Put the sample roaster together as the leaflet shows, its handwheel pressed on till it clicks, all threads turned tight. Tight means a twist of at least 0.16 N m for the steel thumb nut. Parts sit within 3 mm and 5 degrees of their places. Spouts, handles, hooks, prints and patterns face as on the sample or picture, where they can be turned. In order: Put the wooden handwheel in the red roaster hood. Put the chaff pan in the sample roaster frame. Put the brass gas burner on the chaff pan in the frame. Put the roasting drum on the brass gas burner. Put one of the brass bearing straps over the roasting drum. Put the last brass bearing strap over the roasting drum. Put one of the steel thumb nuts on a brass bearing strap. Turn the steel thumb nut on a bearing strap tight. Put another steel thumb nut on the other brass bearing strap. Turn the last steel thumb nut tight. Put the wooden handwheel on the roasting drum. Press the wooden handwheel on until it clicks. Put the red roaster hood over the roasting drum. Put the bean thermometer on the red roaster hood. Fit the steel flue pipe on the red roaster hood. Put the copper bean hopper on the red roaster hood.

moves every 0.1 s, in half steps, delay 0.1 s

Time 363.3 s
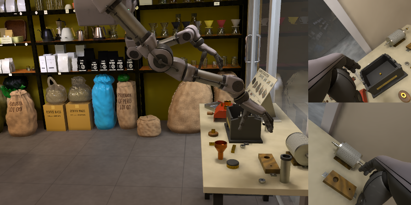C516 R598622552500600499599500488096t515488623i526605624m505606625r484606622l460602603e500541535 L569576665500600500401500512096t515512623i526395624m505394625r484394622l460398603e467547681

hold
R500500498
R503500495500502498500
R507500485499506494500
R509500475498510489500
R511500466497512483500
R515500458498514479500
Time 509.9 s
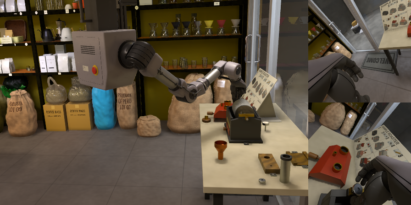C516 R609626679500600500554501584032t515523624i523570625m505571625r489540566l473538559e531597617 L459582768500600499425499433040t515481624i523426625m505425626r487425622l466425609e388590727

hold
Rt500504500m500496500
Rt500503500i500496500m500496500
Rt500504500m500496500
Rt500498500i500496500m500496500
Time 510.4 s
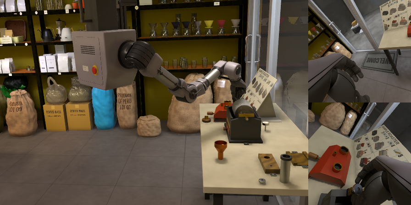C516 R609626679499600500554501584023t515527624i522565625m505565625r489540566l473538559e531597617 L459582768500600499425499433040t515481624i523426625m505425626r487425622l466425609e388590727

Ri500498500m500496500
Ri500501500m500496500
Rt501508499i500498499m500498499r500500499
Rt502521494i499492497m500493496r500500497l500500498
Rt502522494i499491497m500492496
Rt502516496i499493498m500493497r500500497l500500497
Rt502518494i499491497m500491496r500500497
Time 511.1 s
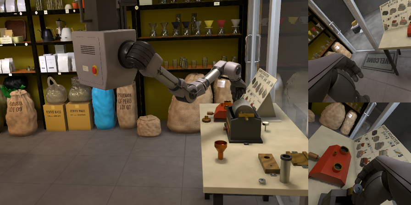C516 R609626679499600500554501584018t515529624i522563625m505562625r489540564l473538558e531597617 L459582768500600499425499433040t515481624i523426625m505425626r487425622l466425609e388590727

Rt503522493i499489497m500490496r500500497l500500498
Rr500500497l500500498
Rr500501497l500500498
R500500500500504500500l500501498
R500500500500522500500
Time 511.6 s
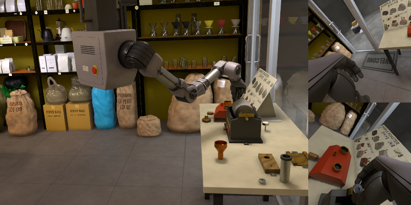C516 R609626679499600500554501584018t515529624i522562625m505561625r489540559l473538554e531597617 L459582768500600499425499433040t515481624i523426625m505425626r487425622l466425609e388590727

R500500500500540500500r500501498l500501498
R500500500500550500500
R502500500500552500500r500501498l500501498
R502500500498552500500t503525491i499488496m500488495r500501499
R500500500498552498500t504528489i499486495m500487494r500501499l500501499
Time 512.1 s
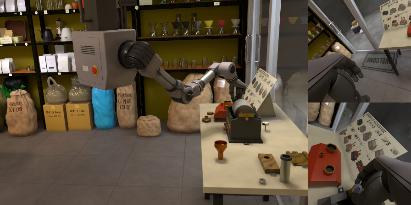C516 R609626679499600500580501560018t514529624i522562625m505561625r488542557l473539552e526599621 L459582768500600499425499433040t515481624i523426625m505425626r487425622l466425609e388590727

R500500500498552498500t504531487i499485494m500486493
R502500500500548500500t504528489i499486495m500487494
R502500500500530500500t503526490i499487495m500488494
Rt503523492i499489496m500490495
Rt504526490i499487496m500488495
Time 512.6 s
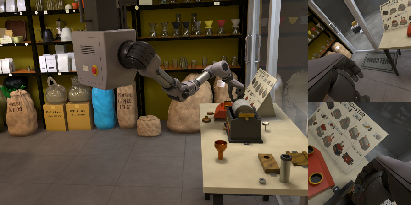C516 R609626679500600500597500522017t514529624i522562625m505561625r488543556l472540551e522597626 L459582768500600499425499433040t515481624i523426625m505425626r487425622l466425609e388590727

Rt503522493i499490497m500491496
R500500500500504500500t504525491i499488496m500489495
R502500500500522500500t504528489i499486495m500487494
R502500500500540500500t504526490i499487495m500488494
R502500500500550500500t504528489i499486495
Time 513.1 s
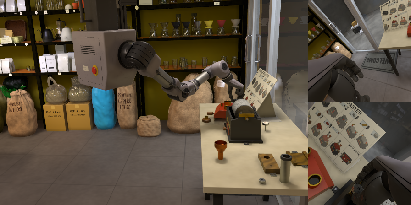C516 R609626679500600500599500515017t514529624i522562625m505561625r488543556l472540551e522596627 L459582768500600499425499433040t515481624i523426625m505425626r487425622l466425609e388590727

R502500498498552500500t505531487i499485494m500486493
R500500498498552500500t505528489i499487495m500488494
R500500498500554500500t506530488i499486495m500487494
R500500498500554500500t507531487m500486493
R500500498500550500500i499485494
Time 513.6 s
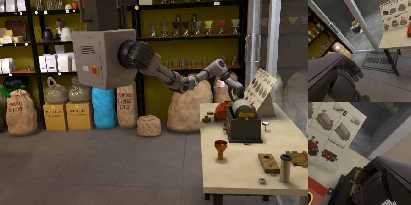C516 R609626679500600500595500468017t513530624i522562625m505562625r488543556l472540551e524587634 L459582768500600499425499433040t515481624i523426625m505425626r487425622l466425609e388590727

R500500498500530500500
hold
hold
R500500500500502500500
Rt510531487m500486494
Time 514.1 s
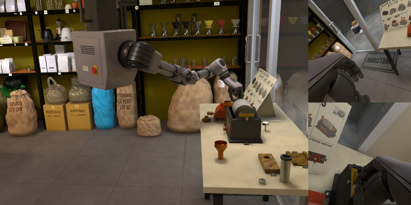C516 R609626679500600500585500447017t512530624i522562625m505561624r488543556l472540551e527578637 L459582768500600499425499433040t515481624i523426625m505425626r487425622l466425609e388590727

hold
Rt508524491i499488496m500489495
Rt502508498i500496499m500496499
R502498500t499500500i500501500m500501500
Rt499500500
Rt500500499i500501500m500501500
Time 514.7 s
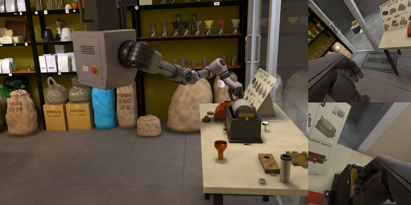C516 R609626679500600500584500446020t511527624i522563625m505562625r488543556l472540551e527578637 L459582768500600499425499433040t515481624i523426625m505425626r487425622l466425609e388590727

Rt501500500i500501500m500501500
R500500500t501498500i500503500m500503500
Rt502495500i501506500m500507499r500499503l500499502
Rt503495500m500506500r500499505l501498505
Rt503498500r500499505l501498506
Rr500499506l500499505
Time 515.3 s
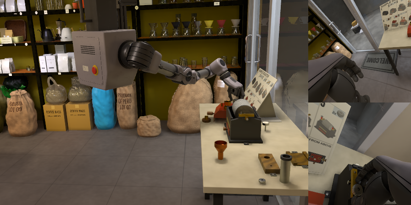C516 R609626679500600500584500446032t513522624i522569625m505569625r488542559l473538554e527578637 L459582768500600499425499433040t515481624i523426625m505425626r487425622l466425609e388590727

Rr500499505l500500504
Rr500499504
hold
hold
R500500500500466502500r500500501
R500502502500432502500
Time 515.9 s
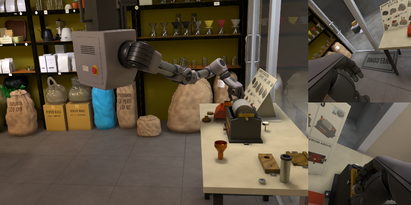C516 R609626679500600500584500446032t515523624i523570625m505570625r489540565l473538559e527578637 L459582768500600499425499433040t515481624i523426625m505425626r487425622l466425609e388590727

R498504498500416500500
R500500498500408498500
R500500500500400500500
R500500500502394500500
R500500500502394500500
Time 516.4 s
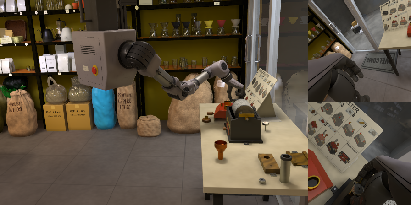C516 R609626679499600499598501521032t515523624i523570625m505570625r489540566l473538559e522597627 L459582768500600499425499433040t515481624i523426625m505425626r487425622l466425609e388590727

R500500500502396500500
R500498502502414500500
R500498500502458500500
R498500500500488502500
hold
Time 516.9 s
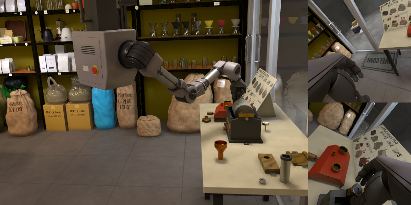C516 R609626679501600500554500584032t515523624i523570625m505570625r489540566l473538559e531598617 L459582768500600499425499433040t515481624i523426625m505425626r487425622l466425609e388590727

hold
R502500500t500502500i500499500m500497500
Rt500504500i500497500m500496500
Rm500496500
Rt500503500i500497500m500496500
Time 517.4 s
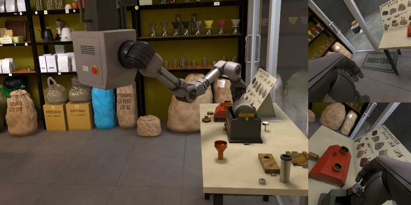C516 R609626679500600500553501585029t515525624i522569625m505568625r489540566l473538559e531597617 L459582768500600499425499433040t515481624i523426625m505425626r487425622l466425609e388590727

Rt500503500i500497500m500496500
Rt500499500i500497500m500496500
Ri500497500m500495500
Ri500497500m500501500
Ri500497501m500501500
Ri500496500
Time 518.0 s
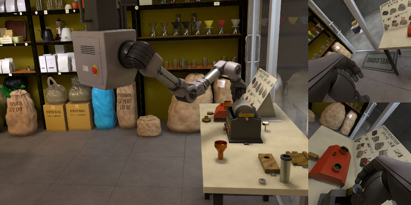C516 R609626679500600500553500585023t515525624i522564625m505562626r489540566l473538559e531597617 L459582768500600499425499433040t515481624i523426625m505425626r487425622l466425609e388590727

Rt501505499i500499499m500496499
Rt502516496i500494497m500491497r500500497l500500498
Rt501516496
Rt501517496i499492498m500492497r500500497l500500497
Rt501519494i499490497m500490496r500500497
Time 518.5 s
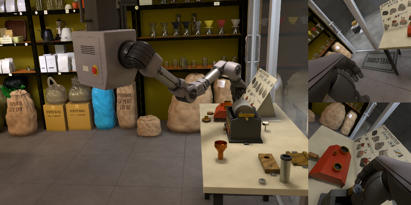C516 R609626679500600499553501585019t515528624i522563625m505561625r489540564l473538558e531597617 L459582768500600499425499433040t515481624i523426625m505425626r487425622l466425609e388590727

Rt502521493m500489495l500500498
Rt502522493i499488496m500488495r500500497l500500498
Rr500500497l500500498
Rl500501498
R500500500500510500500t502524492i499488496m500488495r500501497l500501498
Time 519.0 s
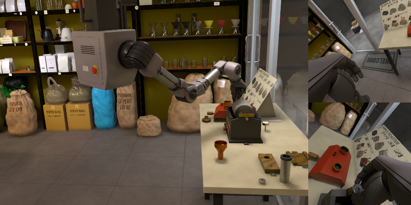C516 R609626679500600500554501584018t515529624i522562625m505561625r489540560l473538554e531597617 L459582768500600499425499433040t515481624i523426625m505425626r487425622l466425609e388590727

R500500500500530500500t502527490i499486495m500486494l500501498
R500500500500546500500t502522492i499489496m500489495l500501498
R500500500500552500500t503522493m500488495r500501499
R502500498500552500500t505524492i499489496m500487494l500501499
R502500498498552500500t507527490i499488496m500485493r500501499
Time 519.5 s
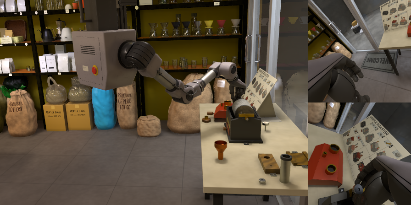C516 R609626679499600500576501565017t511529623i522561624m505561625r488542557l472540551e527599620 L459582768500600499425499433040t515481624i523426625m505425626r487425622l466425609e388590727

R502500498498552500500t509530488i499487495m500483492
R500500498498552498500t510531488i499486495
R501500496498554498500t511532487m500483491
R501500496500554500500m500482491
R501500496500546500500
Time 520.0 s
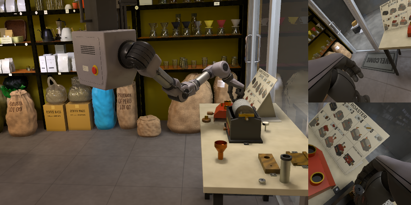C516 R609626680500600500598500522017t509529623i522560624m505561625r488543556l472540551e522597626 L459582768500600499425499433040t515481624i523426625m505425626r487425622l466425609e388590727

R500500500500532500500t513531487i499485494m500484492
R499500504500522502500i499484494m500488494
R499500504500518500500
R497500504500518500500t514532487
R497500504500518500500
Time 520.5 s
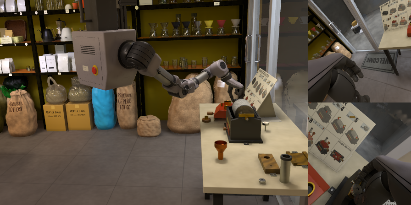C516 R609626678500600500600500493015t509529623i522561625m505558624r488543556l472540551e522593630 L459582768500600499425499434040t515481624i523426625m505425626r487425622l466425609e388590727

R500500508502524500500i499483493m500492496
R500500510502538500500
R500500510502548502500
R501500513502552502500t515531487i498483493m500494497
R501498513500542500500
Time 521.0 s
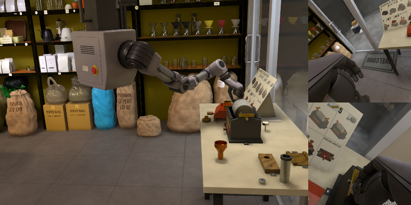C516 R609626677500600499593500464011t509531623i522561625m505554622r488543556l472540551e525586634 L459582767500600499425499433040t515481624i523426625m505425626r487425622l466425609e388590727

R501498513502522500500t509529488i499486495m500493496
R503498513502506500500
hold
Rt512528489i499482494m500491496
R503498505500500500500
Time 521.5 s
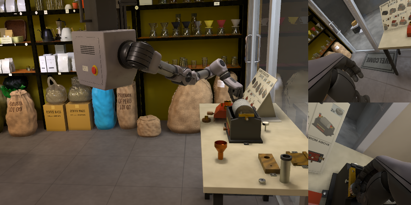C516 R609626677500600498584499446005t506536621i522560624m505551621r488543556l472540551e527579637 L458582767500600499425499433040t515481624i523426625m505425626r487425622l466425609e388590727

hold
Rt512528488i498481493m500491496
hold
R502498502500500500500
Rt513529488i498481493m500491496
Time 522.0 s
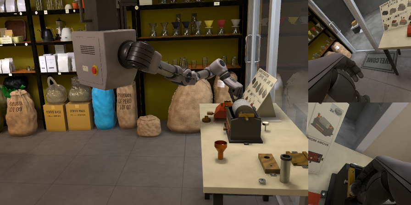C516 R609626677500600498584498446002t506537622i521559625m505548621r488543556l472540551e527579637 L459582767500600499425499433040t515481624i523426625m505425626r487425622l466425609e388590727

hold
Rm500492496
R502500502500500500500t512529487i498480492m500491495
Rt512528486m500492495
hold
hold
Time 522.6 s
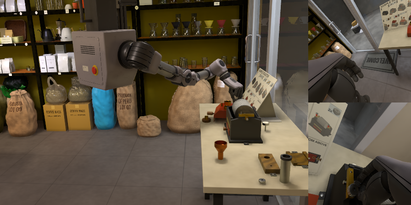C516 R609626676502600497583497445000t507540621i521555625m505549623r488543556l472540551e527580636 L459582768500600499425499433040t515481624i523426625m505425626r487425622l466425609e388590727

Rt509521489
Rt509519489
hold
Rt508518489m500489493
R496498518504498503500t507511493i499491495m500495496r500500502l500500501
